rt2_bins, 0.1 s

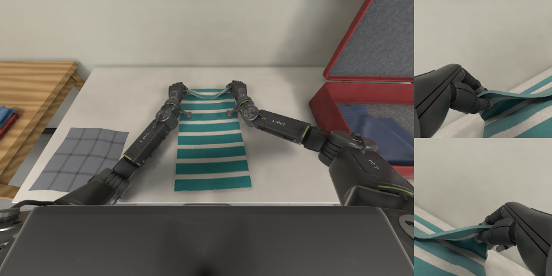R 663 -103 806, 74 32 -59, 61 3 79, 0, tips 13 39 105, 20 47 107, 1 45 107, -11 38 102, -23 40 92. L 654 102 805, 77 -25 -59, -62 -3 -79, 0, tips 13 -32 105, 18 -42 106, 3 -45 107, -11 -38 102, -24 -40 92. Base. Head 0 60. Camera 120 0 1284, 50 0 -87, 0 -100 0

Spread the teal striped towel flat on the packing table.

0 128 128 128 128 128 128 255 128 128 128 128 128 128 128 128 128 128 128 128 128 128 128 128 128 128 128 128 128 255 128 128 128 128 128 128 128 128 128 128 128 128 128 128 128 128 128 128 128 128
